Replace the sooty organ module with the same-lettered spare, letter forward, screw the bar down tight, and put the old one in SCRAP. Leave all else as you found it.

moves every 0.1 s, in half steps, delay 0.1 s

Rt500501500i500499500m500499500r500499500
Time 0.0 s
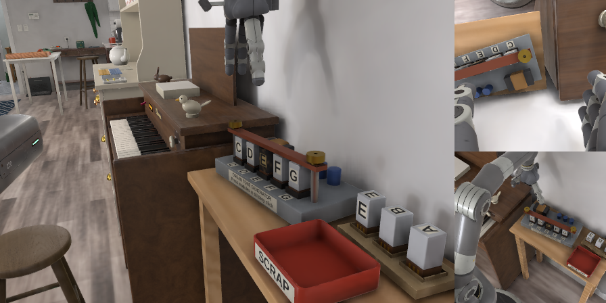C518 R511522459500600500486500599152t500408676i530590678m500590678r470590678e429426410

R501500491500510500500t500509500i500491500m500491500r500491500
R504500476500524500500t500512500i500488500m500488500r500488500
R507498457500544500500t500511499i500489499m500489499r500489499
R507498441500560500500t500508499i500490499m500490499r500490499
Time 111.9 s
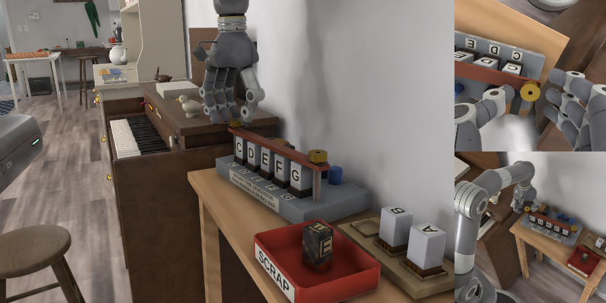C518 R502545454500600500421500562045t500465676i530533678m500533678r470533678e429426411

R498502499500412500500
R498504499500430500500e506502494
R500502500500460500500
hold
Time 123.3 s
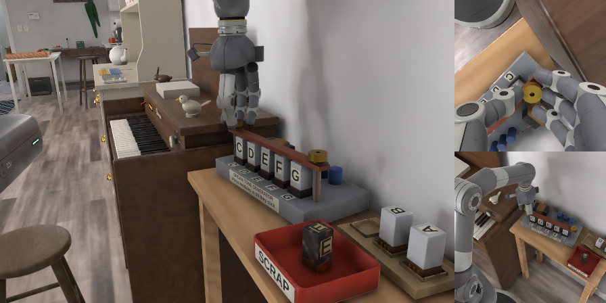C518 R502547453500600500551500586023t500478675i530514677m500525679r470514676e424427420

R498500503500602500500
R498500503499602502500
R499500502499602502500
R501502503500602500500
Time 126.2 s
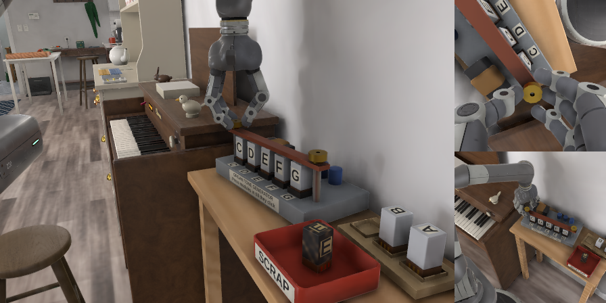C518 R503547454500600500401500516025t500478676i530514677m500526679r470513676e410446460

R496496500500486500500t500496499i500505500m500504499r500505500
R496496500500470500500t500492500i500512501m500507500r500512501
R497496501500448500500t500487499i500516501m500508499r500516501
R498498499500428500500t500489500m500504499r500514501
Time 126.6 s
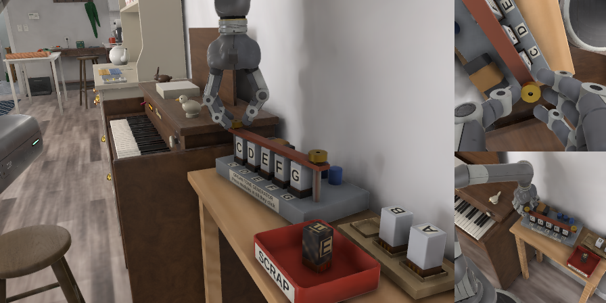C518 R502546454500600500400500499036t500472676i530522677m500531679r470521677e410443457

R501498498500410500500t500495500i500508501r500509501
R501498498500398500500
R500500500500394500500i500502500
R500500500500394500500
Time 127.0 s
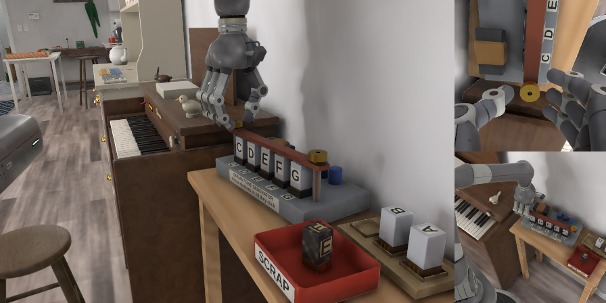C518 R502546454500600500425500434046t500464676i530532678m500534678r470532678e413436447

R500498500500394500500i500501500
R500498500502394501500
R501500498502394501500
R501500498500394500500
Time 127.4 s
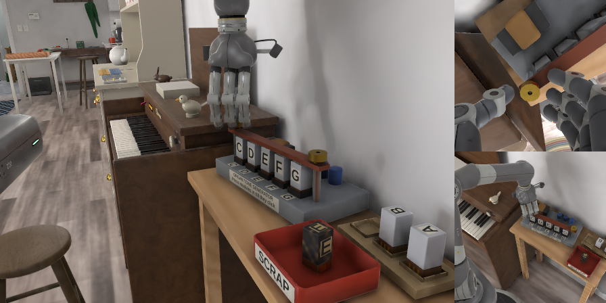C518 R502546454500600500498500400046t500465676i530533678m500534678r470533678e417431437

R500500500500392500500
R500500500500394500500
R500500500502394501500
R500500500502394501500
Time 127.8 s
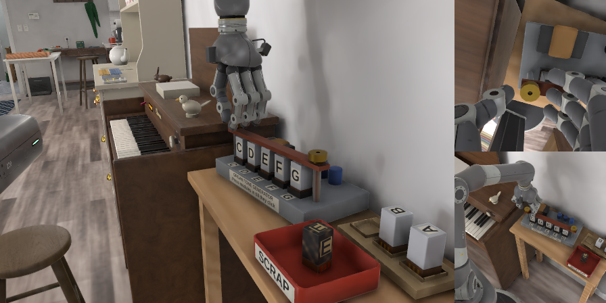C518 R503546454500600500565500424046t500465676i530533678m500534678r470533678e419429432

R500498500500394500500e509494479
R500498500500394500500
R499500502500392500500
R501500498500392500500
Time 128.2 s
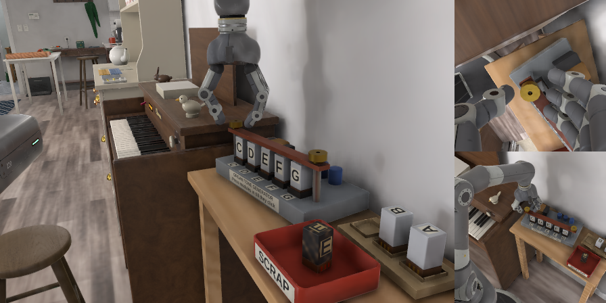C518 R502546454500600500600500495046t500465676i530533678m500534678r470533678e422428426

R501500498500394500500
R500500500500394500500
R499500502500396500500
R498502499500398500500
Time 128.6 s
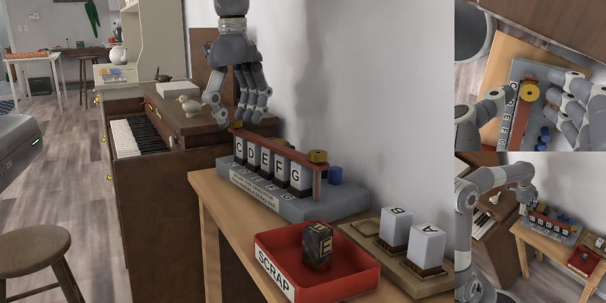C518 R503546454501600500564500577046t500465676i530533678m500534678r470533678e425427420

R498504499499410502500
R500504500499428502500
R500502500500458500500
R500500500500484500500
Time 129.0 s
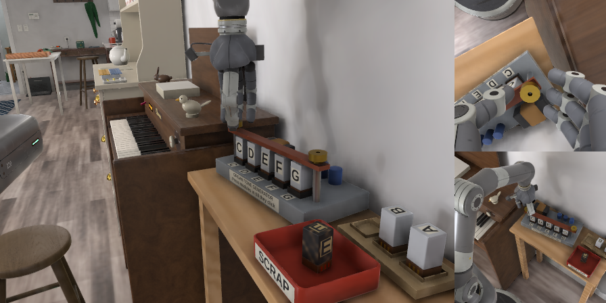C518 R503547454500600500507500600046t500465676i530533678m500534678r470533678e426427417

R500500500500498500500
hold
Rt500503500i500497500m500497500r500497500
R499500494t500511500i500488500m500489500r500489500
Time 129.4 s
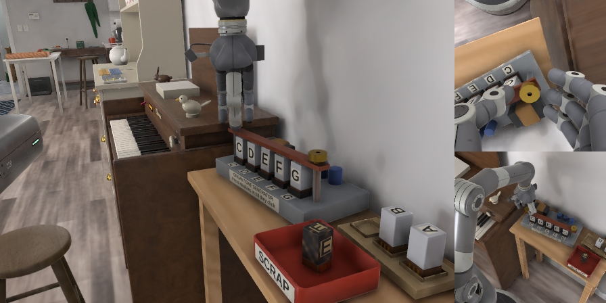C518 R503547454500600500504500600046t500465676i530533678m500534678r470533678e427427417

R499502490t500511500i500488500m500488500r500488500
Rt500511500i500488500m500488500r500488500
Rt500505500i500500499m500499500r500498500
Rt500503498i500500499m500497498r500501499
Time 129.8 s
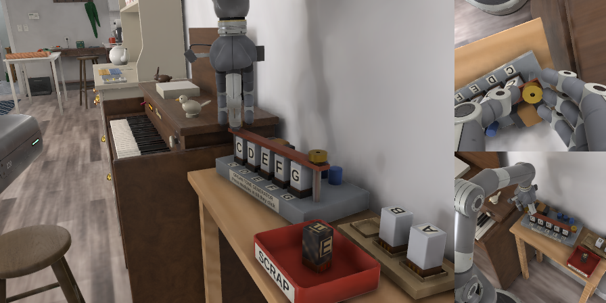C518 R502547453500600500504500600027t500476676i530521678m500526679r470520678e426426416

Rt500509496i500497498m500493497r500498498
Rt500517492i500491497m500488496r500492497
Rt500518492i500490497m500486496r500491497
Rt500518492i500491497m500483495r500491497
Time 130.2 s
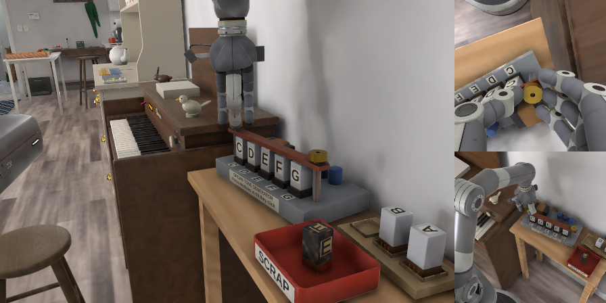C518 R502547453500600500504500600023t500480673i530517676m500527678r470517676e426427416

R500498500500502500500t500517493m500482495
R499498502500518500500i500496499m500481494r500496499e493500510
R499500502500538500500
R498500503500564500500m500480494
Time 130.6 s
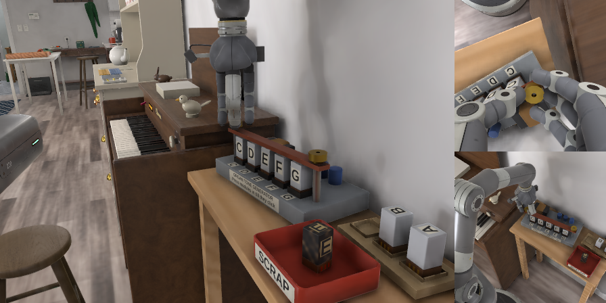C518 R502547453500600500514500599023t500481673i530510673m500527678r470510673e426427418

R498500503500588500500t500517493i500499500m500479494r500499500
R498500503500600500500
R500500504500604500500
R500500504500604500500
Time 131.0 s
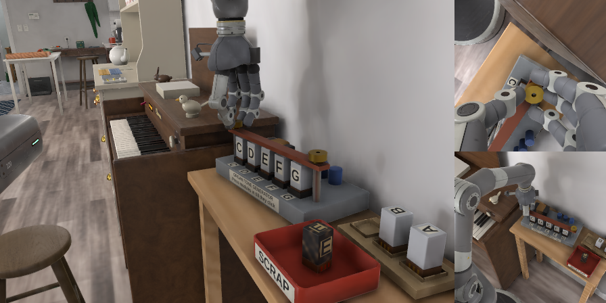C518 R501547453500600501573500569022t500482674i530509673m500527678r470509673e423427421

R500500504500602500500
R502500504499602502500
R502500504499602502500e489508531
R502500504498594499500
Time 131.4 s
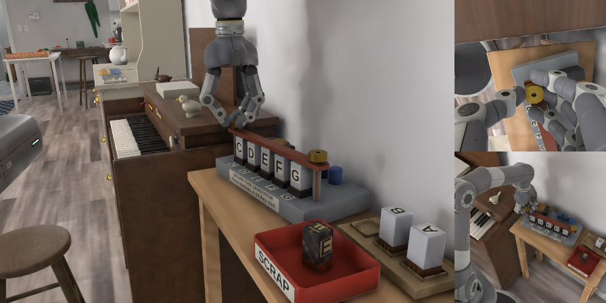C518 R501547454500600500600500497022t500481674i530508673m500527678r470509673e421428426

R503500502498586499500
R503500502500574500500
R504500500500566500500
R503500499500562500500
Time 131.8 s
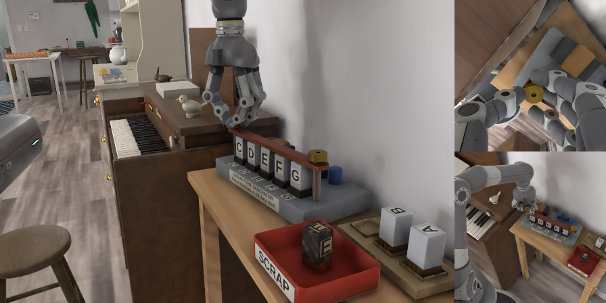C518 R501547455500600500580500440022t500482674i530508673m500527679r470509673e419429431

R503500499500560500500
R503500499500560500500
R504500498500562500500
R504500498502562501500
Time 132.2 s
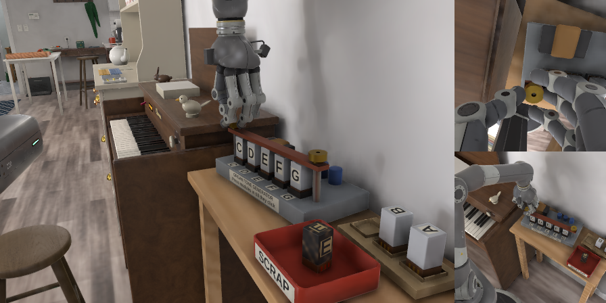C518 R502547455500600500544499410022t500482674i530508673m500527679r470509673e418430435

R504500498502562501500
R502500497500562500500t500517493i500499500m500478493r500499500e492512528
R502500497500560500500
R502500497500540500500
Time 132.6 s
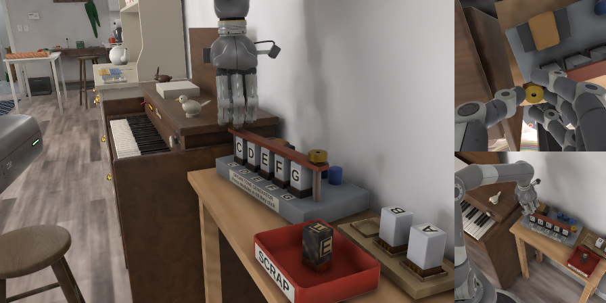C518 R502547455500600500500500400023t500482674i530508673m500528679r470508673e416432440

R501500498500496500500
hold
Ri500499500m500476492r500499500
hold
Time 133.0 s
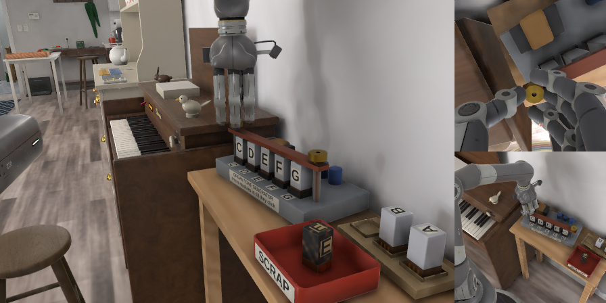C518 R503547456500600500497500400022t500482674i530507673m500528679r470508673e416432439

hold
R499498497t500515494m500479494
Rt500506498m500491498
R501498498t500499500i500501500m500501500r500501500
R501492498t500498500i500502500m500502500r500503500
R500474496499496502500t500497499i500504500m500503499r500504500
R503458492500486500500t500497499i500505500m500504499r500505500
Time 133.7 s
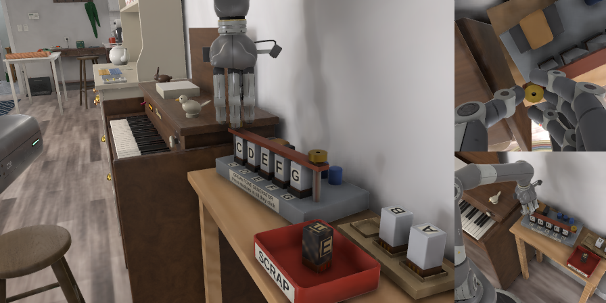C518 R503546455500600500497500400027t500480674i530508673m500530679r470508673e416431439

R511468476500458500500t500489501i500517503m500509500r500517503
R519486460500428500500t500480502i500525504m500516500r500525504
R525498454501414503500i500525504m500511500r500525504
R524498451499412502500t500487501i500518502m500504499r500517502
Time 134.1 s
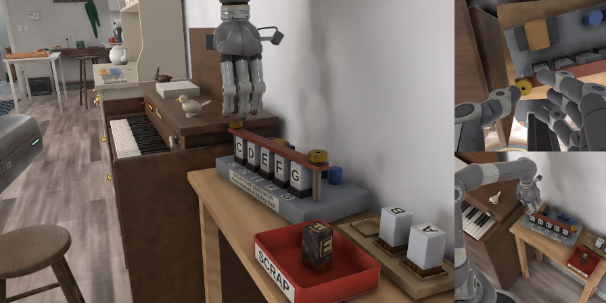C518 R506540449500600500536500407050t500468675i530527676m500541679r470527676e419429431

R524498451500410500500t500493500m500498499r500509501
R524498451500410500500
R524500451500410500500
R524500451502410501500r500501500
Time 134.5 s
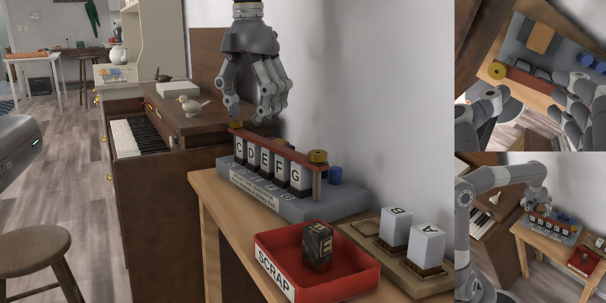C518 R511540438500600499587500451060t500458676i530539678m500541678r470539678e424428423

R524500451500410500500
R525500450500410500500
R524500451500410500500e520502473
R524500451500410500500e519502474
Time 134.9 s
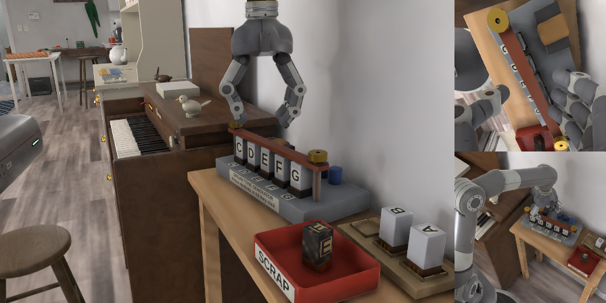C518 R517540427500600500598500518060t500458676i530540678m500541678r470540678e429428415

R524500451500410500500e520504470
R524498451500410500500e519504467
R524498451500410500500e519504467
R523500450500410500500e519506467
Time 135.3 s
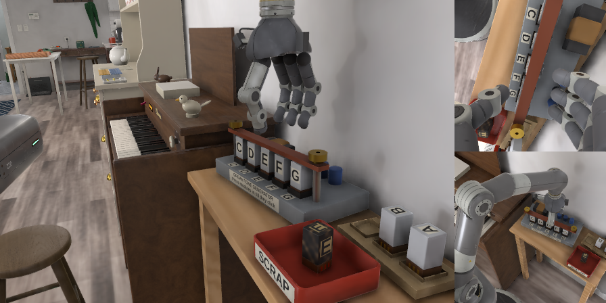C518 R522539416500600500564500577060t500458676i530540678m500541678r470540678e434429408

R524500451500410500500e519508467
R524498451500410500500e519508467
R524500451500410500500e519508467
R524500451500410500500
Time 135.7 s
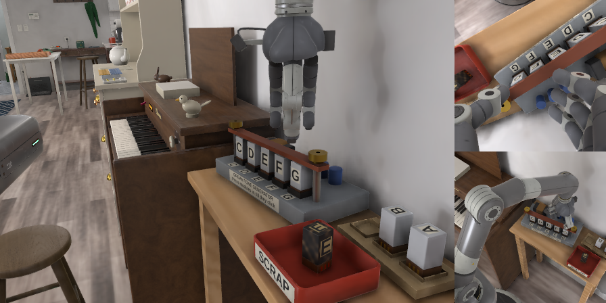C518 R528539406500600500499500600060t500458676i530540678m500541678r470540678e438431401

R524500451500412500500
R522502455500418500500
R517508466500436500500
R511514479500460500500
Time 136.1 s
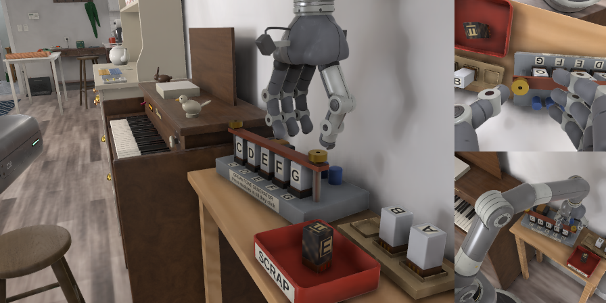C518 R533540395499600500439500580060t500458676i530540678m500541678r470540678e442433394

R505508492501480498500
hold
hold
R500500500
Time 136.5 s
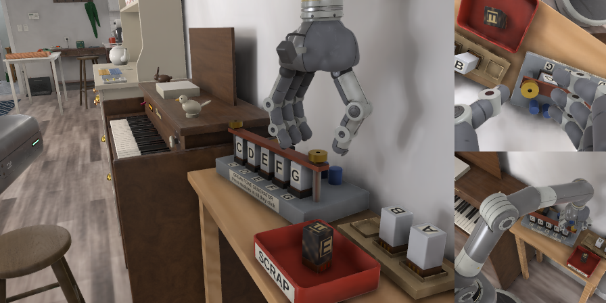C518 R534541394500600500429500571060t500458676i530540678m500541678r470540678e443433392

R500502500t500504500i500496500m500496500r500496500
R503512499t500512500i500489500m500488500r500488500
R504520500i500489500
R507524500t500512500i500489500m500488500r500488500
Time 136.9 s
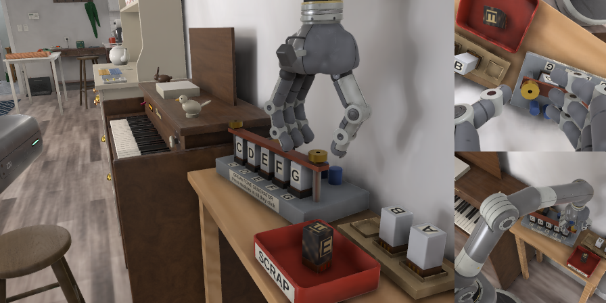C518 R534544394500600500429500571044t500465676i530532678m500532678r470532678e444434392

R506520499t500512500i500489500m500488500r500488500
R503510499t500512500i500489500m500488500r500489500
Rt500501500i500501500m500500499r500501500
Rt500501499i500503500m500500499r500502499
